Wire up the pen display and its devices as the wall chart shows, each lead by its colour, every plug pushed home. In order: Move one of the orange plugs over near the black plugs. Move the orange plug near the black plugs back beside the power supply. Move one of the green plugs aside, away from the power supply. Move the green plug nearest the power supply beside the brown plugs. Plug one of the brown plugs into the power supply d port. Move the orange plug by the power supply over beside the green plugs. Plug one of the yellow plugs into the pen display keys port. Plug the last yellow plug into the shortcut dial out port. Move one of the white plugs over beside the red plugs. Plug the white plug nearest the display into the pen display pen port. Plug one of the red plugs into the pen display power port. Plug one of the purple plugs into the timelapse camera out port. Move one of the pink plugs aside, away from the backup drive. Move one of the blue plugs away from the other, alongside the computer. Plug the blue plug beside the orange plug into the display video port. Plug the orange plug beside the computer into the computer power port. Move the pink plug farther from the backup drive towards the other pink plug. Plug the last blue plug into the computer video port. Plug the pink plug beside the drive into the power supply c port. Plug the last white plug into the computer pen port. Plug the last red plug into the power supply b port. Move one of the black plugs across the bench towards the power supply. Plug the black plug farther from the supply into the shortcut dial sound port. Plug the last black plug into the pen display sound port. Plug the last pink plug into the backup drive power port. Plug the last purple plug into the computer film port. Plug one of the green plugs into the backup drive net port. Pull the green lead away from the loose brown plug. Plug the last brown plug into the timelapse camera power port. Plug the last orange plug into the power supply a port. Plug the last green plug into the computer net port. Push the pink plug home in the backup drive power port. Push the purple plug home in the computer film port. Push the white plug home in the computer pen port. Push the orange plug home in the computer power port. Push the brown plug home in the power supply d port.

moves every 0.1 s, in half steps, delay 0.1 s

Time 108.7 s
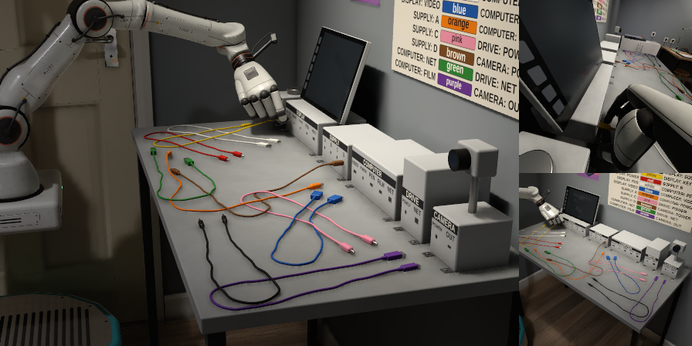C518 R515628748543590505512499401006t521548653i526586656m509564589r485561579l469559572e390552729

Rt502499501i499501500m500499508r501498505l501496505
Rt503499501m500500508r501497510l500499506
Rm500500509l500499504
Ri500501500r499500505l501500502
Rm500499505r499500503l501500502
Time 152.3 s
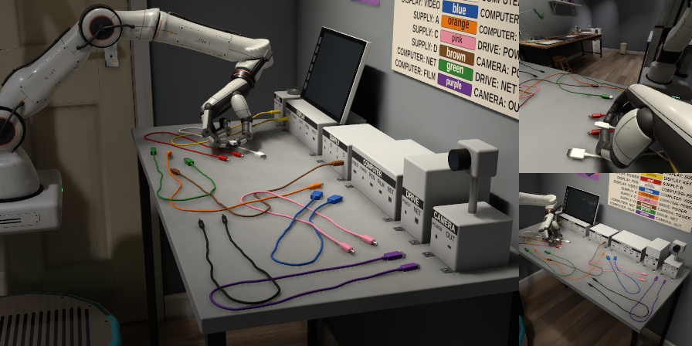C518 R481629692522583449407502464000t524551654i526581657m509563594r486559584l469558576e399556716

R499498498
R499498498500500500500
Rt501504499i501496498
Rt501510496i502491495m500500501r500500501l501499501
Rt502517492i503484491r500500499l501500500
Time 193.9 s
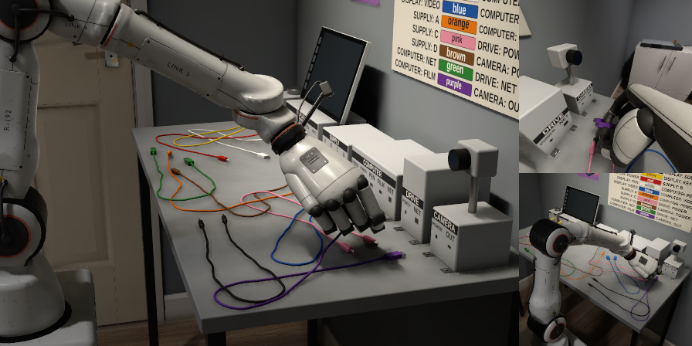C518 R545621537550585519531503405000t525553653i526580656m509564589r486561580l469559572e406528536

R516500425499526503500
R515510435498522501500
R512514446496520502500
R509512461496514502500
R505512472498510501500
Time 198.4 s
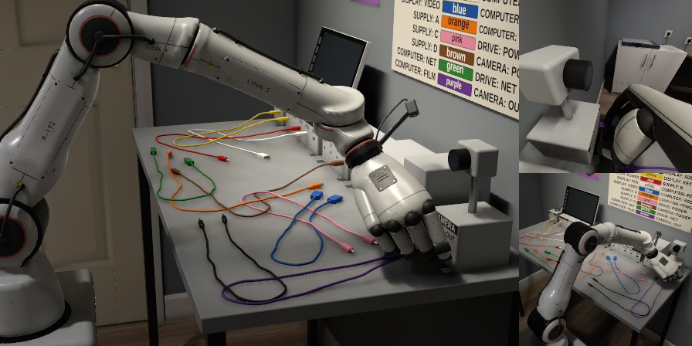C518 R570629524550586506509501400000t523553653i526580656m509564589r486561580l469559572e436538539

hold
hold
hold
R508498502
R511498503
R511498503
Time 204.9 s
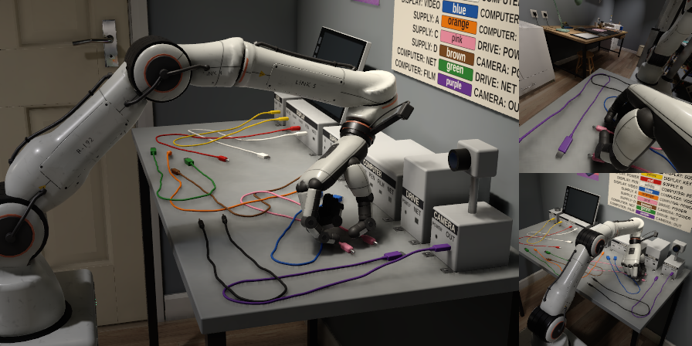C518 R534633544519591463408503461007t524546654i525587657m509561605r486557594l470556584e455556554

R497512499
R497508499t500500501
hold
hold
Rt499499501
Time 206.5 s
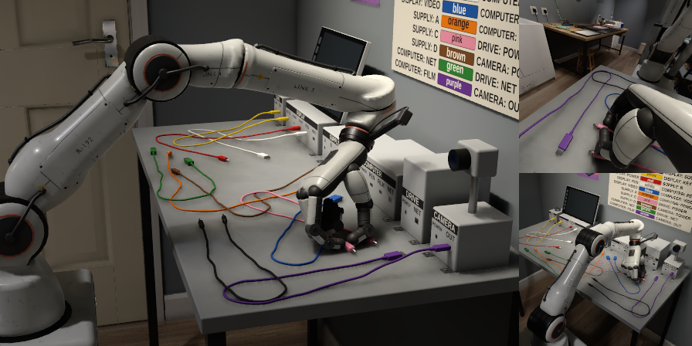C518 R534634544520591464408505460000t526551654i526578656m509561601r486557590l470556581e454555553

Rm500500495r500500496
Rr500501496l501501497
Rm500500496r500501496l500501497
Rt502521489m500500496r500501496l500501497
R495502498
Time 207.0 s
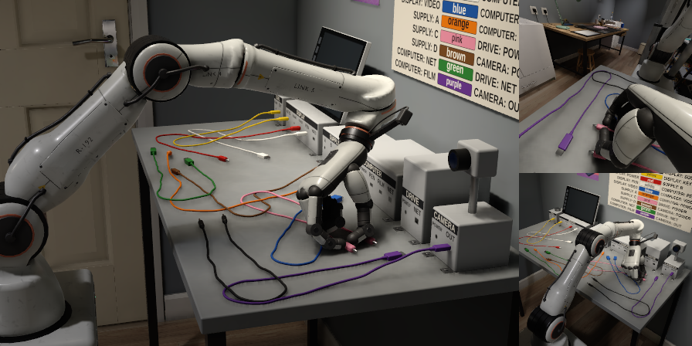C518 R534634544520591464408505460000t526551654i527578657m509561594r487558584l470558576e454555553

R481476503497506504500m500501497r499501497l500501497
R462452509497514504500
R438458520498522501500
R422486524498528501500m500502498r500502498l500501499
R422506519498530501500
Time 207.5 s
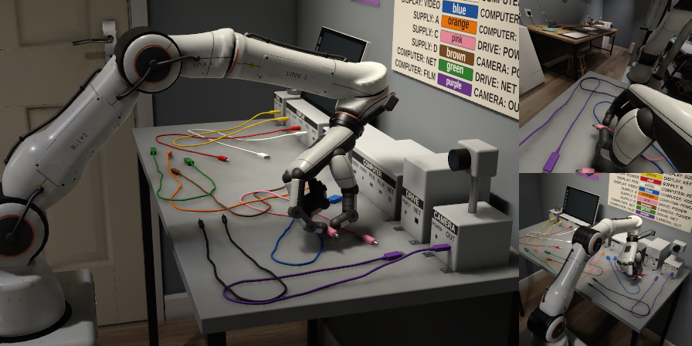C518 R522627548514591461404504474000t525551654i527578657m509562590r486559581l469559573e448550553

R434516508499526503500
R462522493499516503500
R486522483
R499520480
R499514485t502517492i503484490m500501499r499502499
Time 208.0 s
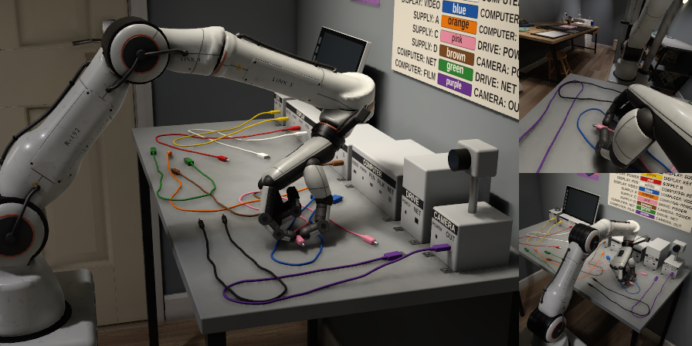C518 R513633546508590458401503486000t525551654i527578657m509564589r486560580l469559572e446547551

R500506491t501513494i501487492m500501498r499502498l500501499
Rt501510496i502491495
hold
Rm500500501r500500501l501499500
hold
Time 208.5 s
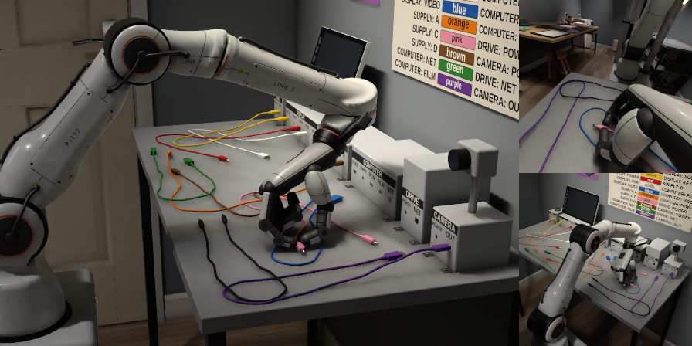C518 R513634545508591458401503486000t525551655i527578657m509565587r485562578l468560571e447547551

Rt501507497i501493496
Rt500502499i500497499m500500499r500500499l500501500
R500500500t500499500i500501500
Rt500499500
Rt500498500i500502500
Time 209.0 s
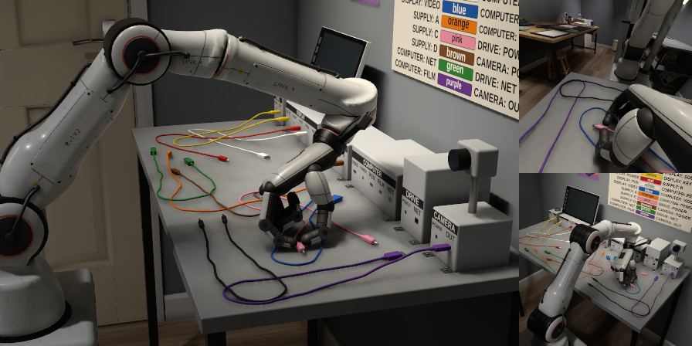C518 R513634545508591458401503486001t525550655i527580658m509565587r486561578l468561571e447548551

Rt500497500i500502500
Rt500494500i499508499m500499504r500499502l500499502
Ri498507499m500497510r500499505l501497506
Rt499498500m500497511r500495507l502496509
Rt499501500i499501500m500498511r500497509l502496506
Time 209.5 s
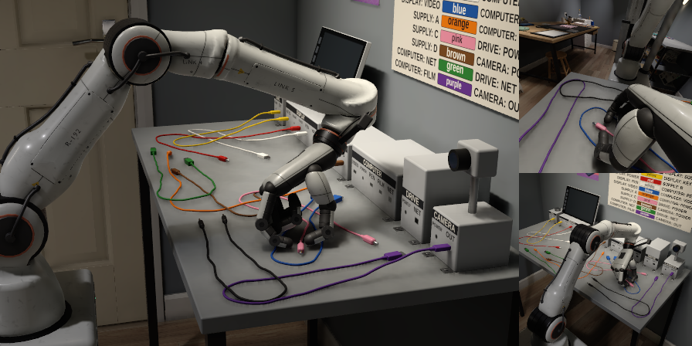C518 R513634545508591458401503486009t525544655i525588657m509562596r486559584l469557577e447548551

Rm500500508r500499504l501499505
R498480501500498500500t500497500i499503500m500501505r500500503l501499504
R500434504500492500500i499504500m500501503r500500503l500500502
R504408516502478499500l500500503
R508432532500458500500r500500503
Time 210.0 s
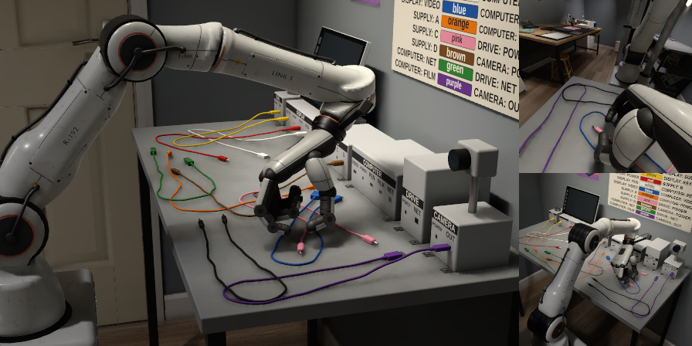C518 R514623547512591460402503478013t524542655i524591657m509562605r486557591l469555583e443545551

R509464543498444501500r500500503
R511480546498438501500
R511482546498436501500l501500500
R511486546497438499500
R513488545499438498500
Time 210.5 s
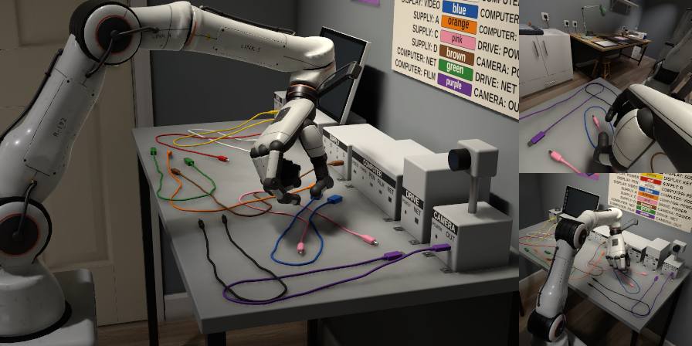C518 R518617560531591471429502429014t524542655i524592657m509562605r486557594l470556585e431539555

R513492545500436500500
R512494543500438500500
R514496543500438500500
R514496543502438499500
R514496543502436499500
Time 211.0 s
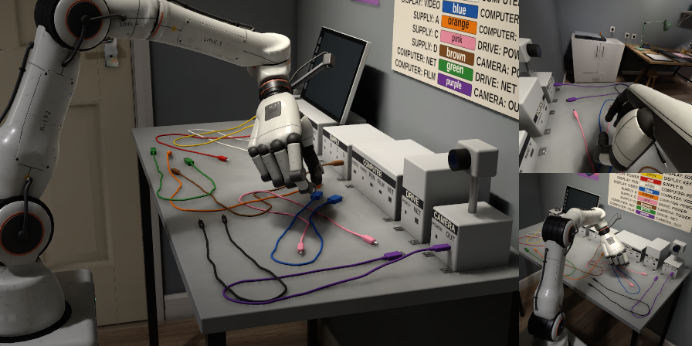C518 R523616573541591493482501402014t524542655i524592657m509562605r486557594l470556585e418533552

R514498543502436499500
R514500543501438497500
R516504542502438499500
R516510542500436500500
R516514542502436499500
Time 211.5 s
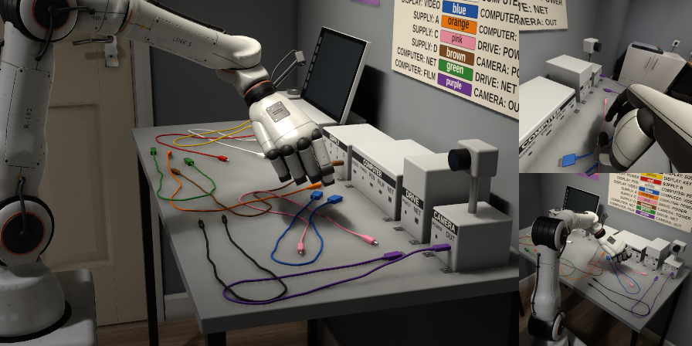C518 R528618587538591517541500409014t524542655i524592657m509562605r486557594l470556585e408529545

R516516542502438499500
R515514537501442497500
R514512531503450496500
R511508521504464498500
R505502509502482499500
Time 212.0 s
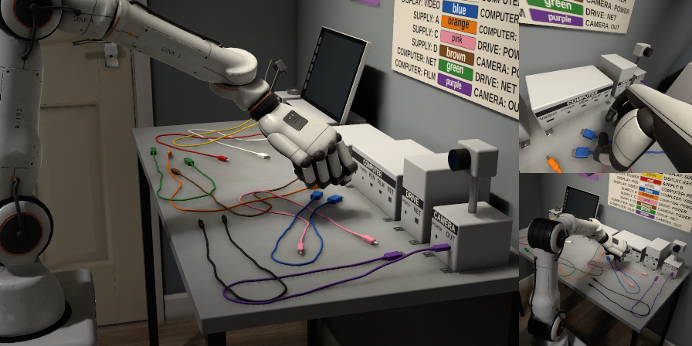C518 R531622598526591533579500439014t524542655i524592657m509562605r486557594l470556585e405528542

R500498500
hold
hold
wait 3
R501500497
hold
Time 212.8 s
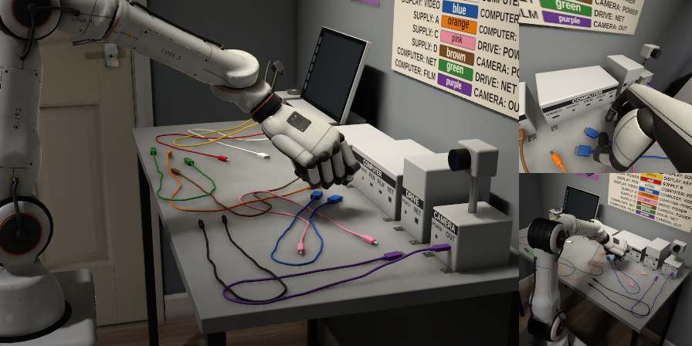C518 R531622599525591534580500440014t524542655i524592657m509562605r486557594l470556585e405528541

hold
hold
R509518513503510501500
R517536527504520503500
R517544527502520504500
R511536517501512502500
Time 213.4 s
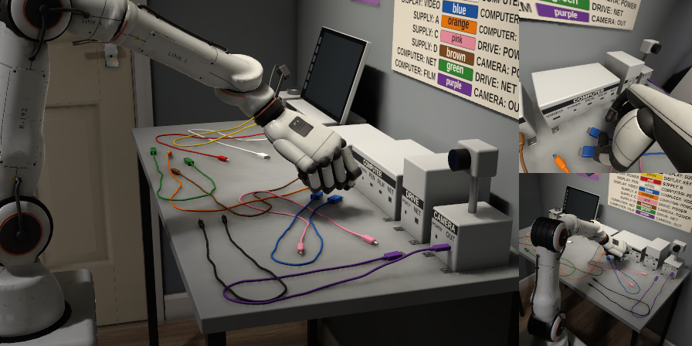C518 R534627602527591533574502433014t524542655i524592657m509562605r486557594l470556585e412530547

R504528507500506500500
R501522502
R499516498
R499512498
hold
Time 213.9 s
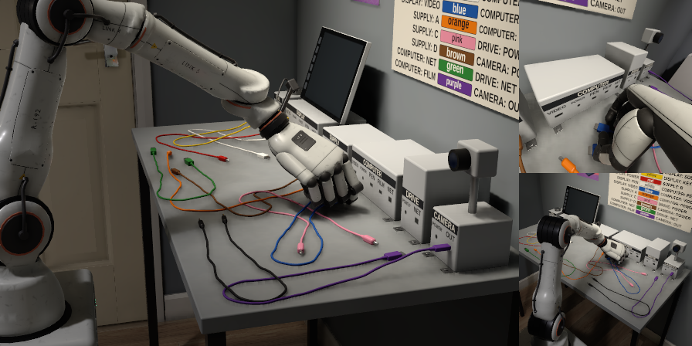C518 R535633604528591532571503430013t526543654i524592657m509562605r486557594l470556585e415531550

hold
Rt498498502
Rt497497502
Rt498500502i501497500
Rt498503501i501495500
Ri500495500
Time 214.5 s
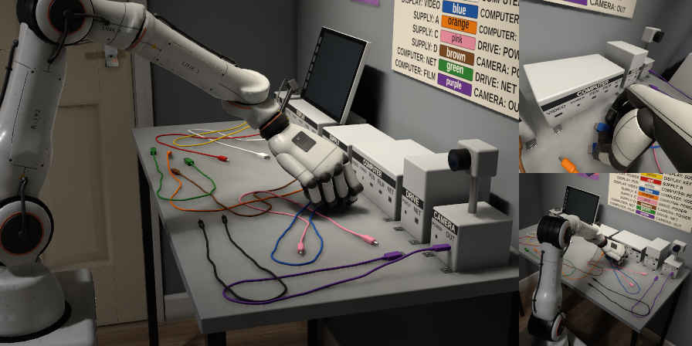C518 R535633604528590532571503430011t526544654i525590657m509562605r486557594l470556585e415531550

Rt498503501i500495500
R498510496i500495500
Rt498502501i501494500
Rt498502501i501494500
Rt498498500i500499499
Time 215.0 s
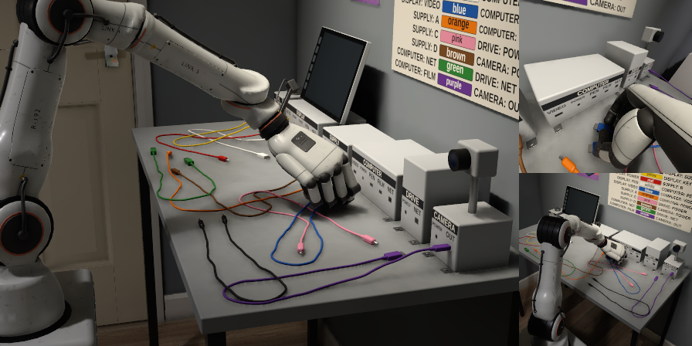C518 R535633604528590532571503430004t526547654i525583657m509562605r486557594l470556585e415531550

Rt499506497i501492495m500500498r500500498l500500498
Rt500514493i503486491m500500495r500500496l500500496
Rt500521491i504481489r500500496l501500496
Rm500500495r500500496l501501496
Rt500521491i503479488m500500496r500500496l501501496
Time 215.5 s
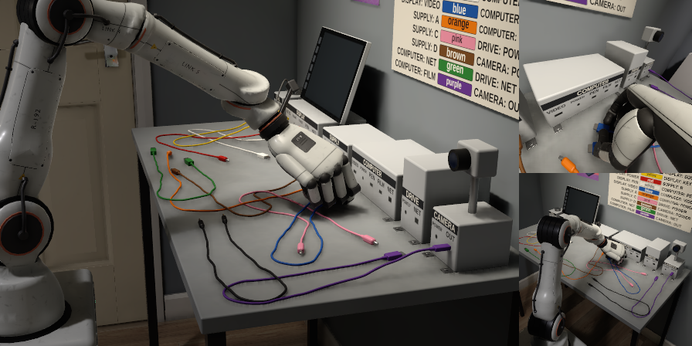C518 R535634604528590532571503430004t527547653i527582657m509562600r486557590l470556581e415531550

Rm500500496r500501496
Rm500500496r500501496l500501497
R500502496m500500496r500501496l500501497
R498476483499506498500m500500496r499501496l500501497
R497450465499514498500t500521490m500500496r499501497l500501497
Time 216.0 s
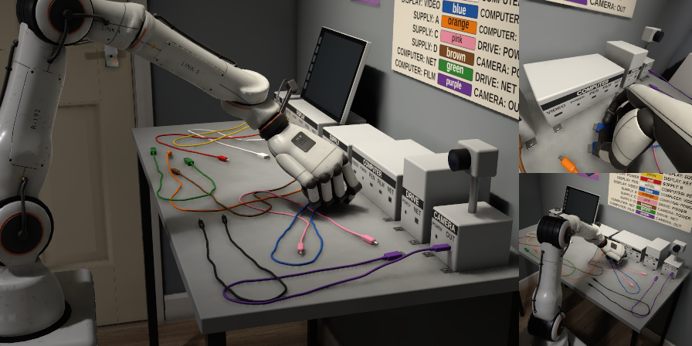C518 R535633604528591532571503429003t527547654i528582657m509562593r486558583l470558575e414531549

R493454445500522500500t501519491i501481489m500501497r499501497
R493482431500530500500t501521489i501480487m500502498r500502498l500501498
R498504433500530500500t502521489m500502498
R506514444500526500500m500501499r500502499
R513520470498516501500
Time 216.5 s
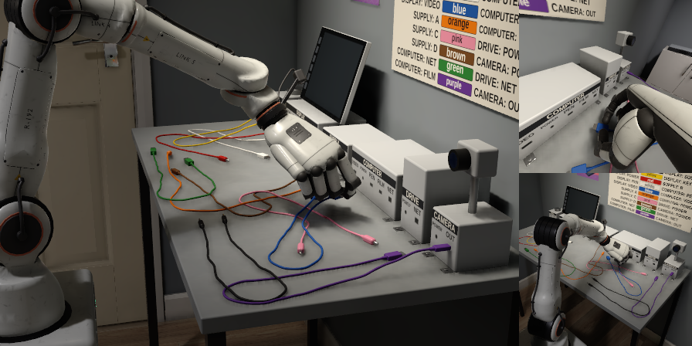C518 R535627588535590525553503415004t526548654i530582657m509564589r486560580l469559572e412530546

R516522496
R513520507
R510516506t502517492i499483490r499501499
Rt501513494i498487493m500501498r499502498l500501499
Rt501510496i498490495
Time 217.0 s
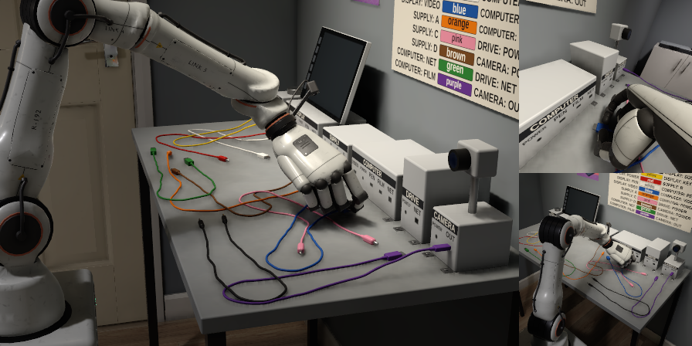C518 R538633587535591523549503413004t526548655i528582657m509564589r486561579l469559572e417532549

Ri500491495m500500499r500501499
Rm500499501
hold
Rt501507497i501494497
Rt500502499i500499499m500501499
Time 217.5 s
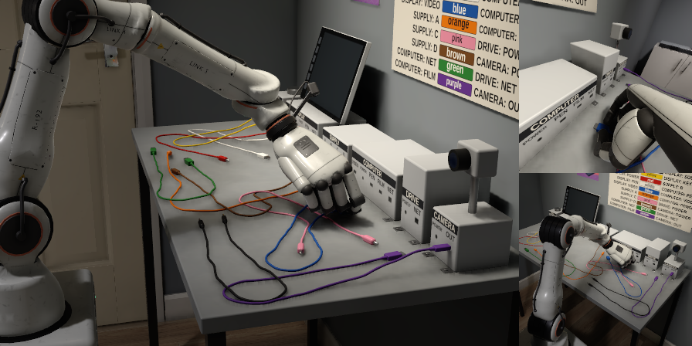C518 R538633587536591523549503413005t527547655i526582657m509564588r486562578l468560571e417532549

Rt500499500i500501500
Rt500498500i500502500
Rt500497500i500502500
Rt499495500i499507500m500498505r500497503l500499502
Rt499495500i499508500m500499508r500495505l501497506
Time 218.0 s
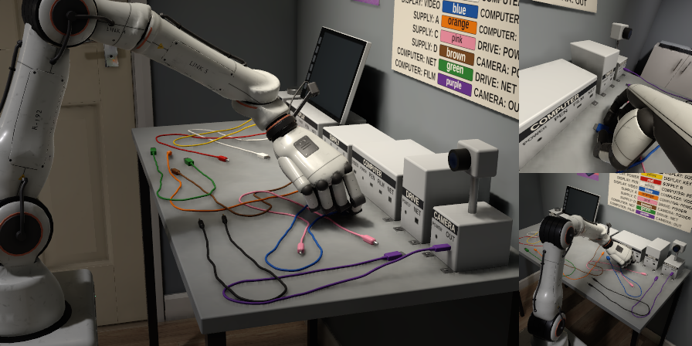C518 R538633587536591523549503413010t526544655i526585657m509564588r486561579l468560571e417532549

Rt499497500m500497511r500498507l501496509
Rt498499500i499503499m500498511r500497507l502497509
Rt499500500m500499509r500499509
Rl501499504
Rm499500503r500501505
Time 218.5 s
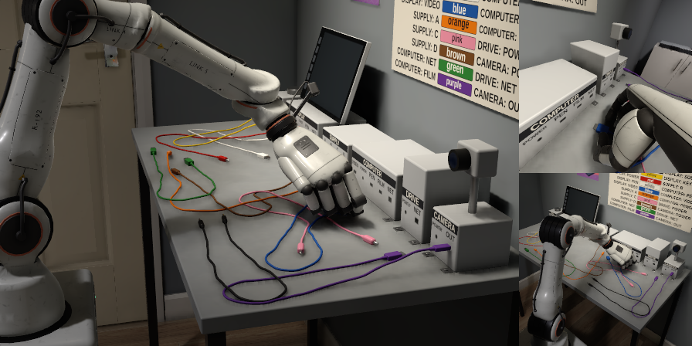C518 R538633587536591523549503413015t525541655i524592656m509562604r486556591l470556583e417532549

Rl500500502
hold
hold
Rl501500500
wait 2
R496456488
R494418472500496500500
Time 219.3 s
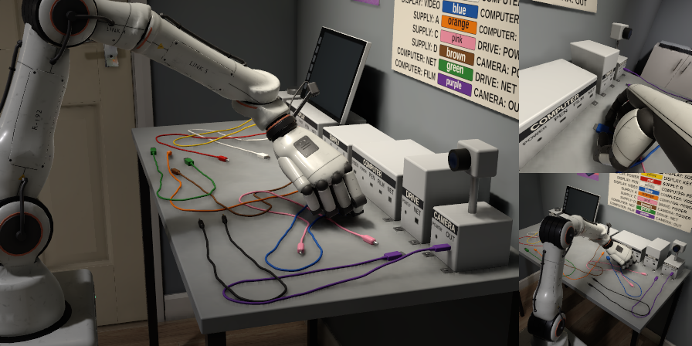C518 R538630586536591523549503413014t525541655i524592656m508561605r486557593l470556585e415531548

R489422442500488500500
R485454413499482498500
R483472398499480498500
R482476396497480499500
R482478396497480499500
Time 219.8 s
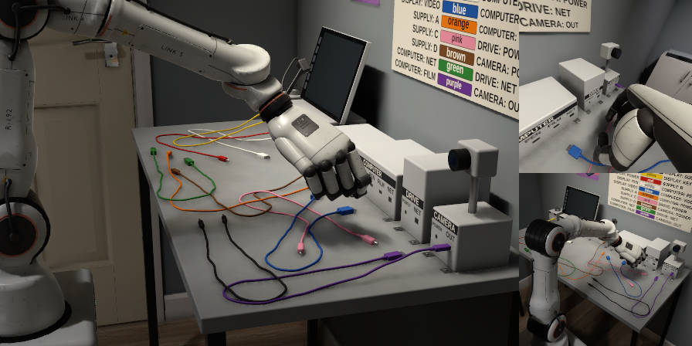C518 R535616565532591527562502422014t525541655i524592656m508561605r486557593l470556585e399527536

R480480395499480498500
R482480399499482498500
R484480402497482499500
R489486438497488499500
hold
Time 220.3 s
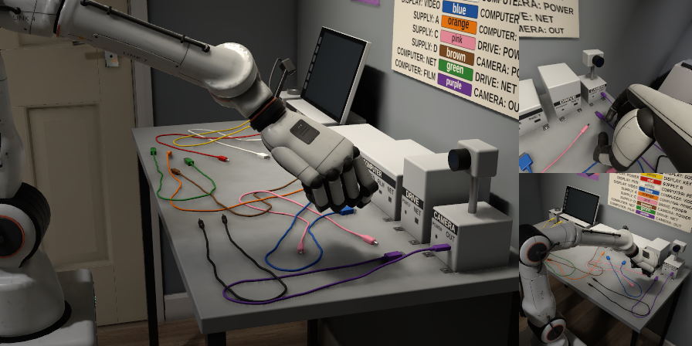C518 R531612541529590533575500434014t525541655i524592656m508561605r486557593l470556585e386527533

hold
hold
hold
hold
hold
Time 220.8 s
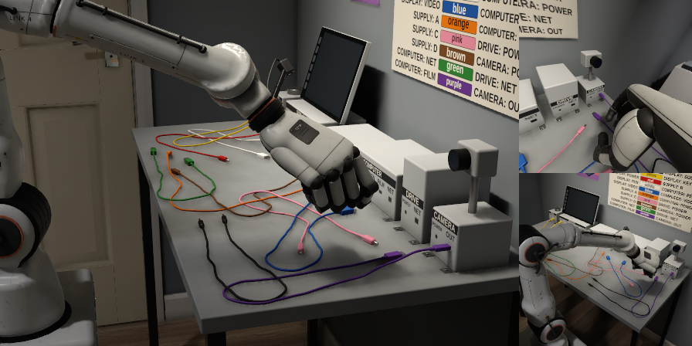C518 R531612540529590532575500433014t525541655i524592656m508561605r486557593l470556585e386527533

R498502501
hold
hold
hold
B500501500
B499507500
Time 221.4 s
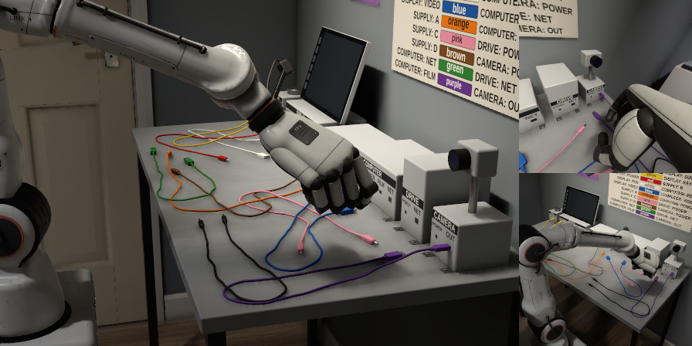C518 R531612541529590532575500433014t525541655i524592656m508561605r486557593l470556585e386527533

B497516500
Ri500499500 B496526500
B494535500
B493543500
B492549501
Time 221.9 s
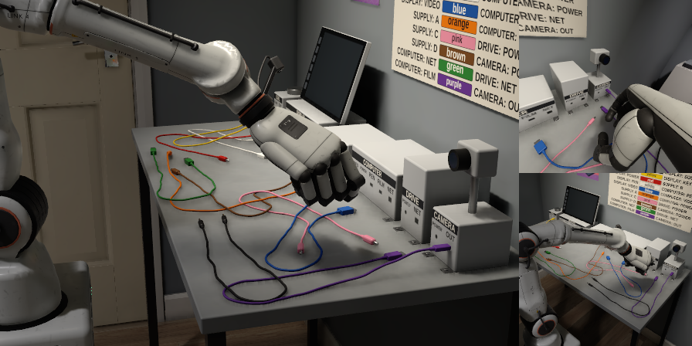C518 R525612555528590532575500433014t525541655i524592656m508561605r486557593l470556585e380527548

B491555501
B490561500
B490564500
B490567500
B489568501
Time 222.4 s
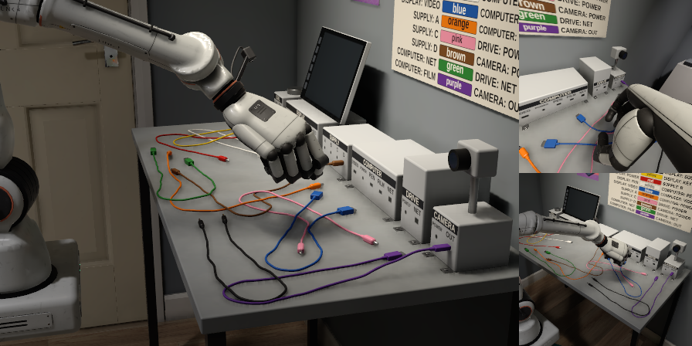C518 R512612586529590532575500433014t525541655i524592656m508561605r486557593l470556585e368527579

B489569501
B490566500
B490565500
B490560501
B491555500
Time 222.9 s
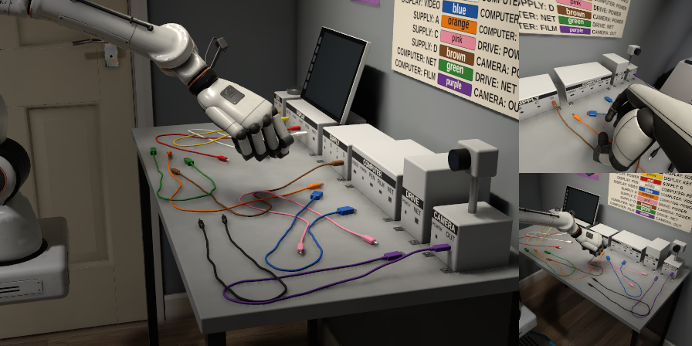C518 R499612620529590532575500434014t525541655i524592656m508561605r486557593l470556585e354527612

B492549500
B493542500
B494534500
B496526500
B498516501
